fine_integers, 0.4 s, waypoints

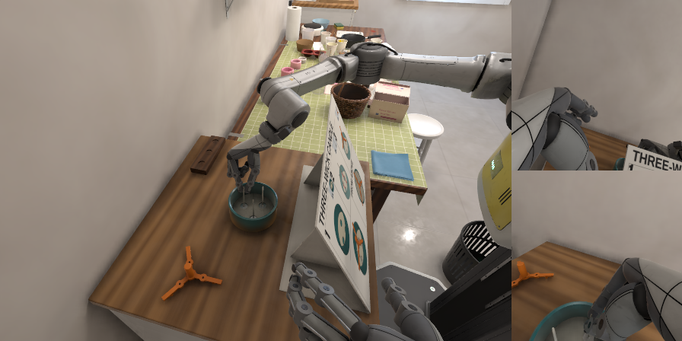R 678 178 85, -14 44 -89, 97 26 -2, 0, tips 16 36 135, 18 53 135, 7 47 79, -11 43 70. L 403 416 277, 49 -76 -44, -87 -45 -19, 104, tips 9 10 133, 25 -112 135, 6 -113 135, -11 -113 131. Base. Camera 445 586 599, 31 -65 -70, -91 -42 -1
67792,17827,8467,-16615,-21592,-3821,0,1609,3613,13506,1829,5329,13497,690,4725,7875,-1064,4333,7029,40299,41581,27745,19412,-13524,13690,10370,877,990,13309,2492,-11247,13484,649,-11253,13532,-1138,-11315,13132,0,0,0

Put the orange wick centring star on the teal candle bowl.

67799,17817,8472,-16616,-21589,-3823,1248,1503,2863,13384,1599,7007,13548,688,4739,7918,-1064,4333,7129,40299,41590,27742,19407,-13538,13709,10370,877,986,13311,2492,-11248,13484,649,-11251,13532,-1138,-11315,13132,16,-3,-1
